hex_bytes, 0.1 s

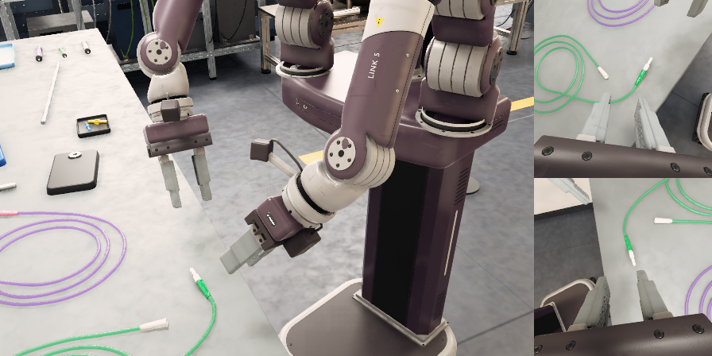R -138 448 677, 17 88 -45, -92 -1 -39, 38. L -53 460 540, -66 74 12, 56 37 74, 34. Base. Camera 570, -2 53 85, 100 4 0

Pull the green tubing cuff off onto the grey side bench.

8518448B58248247DC98982F7F68837897F78CFA3C800800800
